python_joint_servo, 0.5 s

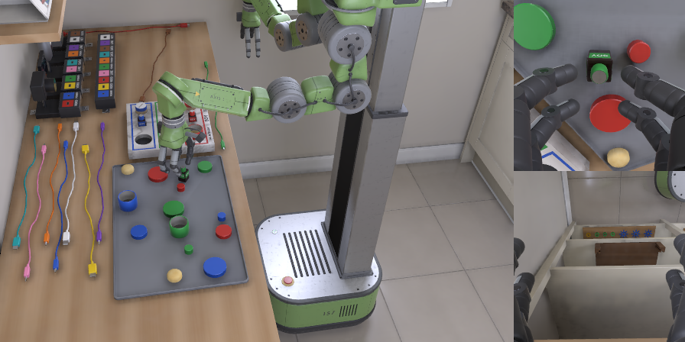R joints 73 -29 73 65 127 139 -36, 187 -543 -4, 0 0 -100, 0 100 0, 126, tips 18 -74 147, 18 74 147, -18 74 147, -18 -74 147. L joints 0 -11 83 36 53 -138 -70, 519 196 53, -1 0 -100, 54 84 0, 37, tips 18 26 147, 18 -27 146, -18 -27 147, -18 27 147. Torso joints 724. Base. Camera 551 1483 1157, -15 -74 -66, -98 17 3
right.servo_j([1.272, -0.512, 1.272, 1.130, 2.215, 2.423, -0.627])
right.gripper.move(0.126)
right.move_thumb(0.018, -0.074, 0.147)
right.move_index(0.018, 0.074, 0.147)
right.move_middle(-0.018, 0.074, 0.147)
right.move_ring(-0.018, -0.074, 0.147)
left.servo_j([-0.002, -0.198, 1.446, 0.634, 0.921, -2.415, -1.218])
left.gripper.move(0.037)
left.move_thumb(0.018, 0.026, 0.147)
left.move_index(0.018, -0.027, 0.146)
left.move_middle(-0.018, -0.027, 0.147)
left.move_ring(-0.018, 0.027, 0.147)
torso.move(0.724)
base.move(0.000, 0.000, 0.000)

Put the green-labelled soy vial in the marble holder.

left.servo_j([-0.005, -0.196, 1.386, 0.660, 0.879, -2.357, -1.258])
left.gripper.move(0.003)
left.move_thumb(0.018, -0.002, 0.137)
left.move_index(0.018, 0.010, 0.132)
left.move_middle(-0.018, 0.010, 0.132)
left.move_ring(-0.018, -0.011, 0.132)
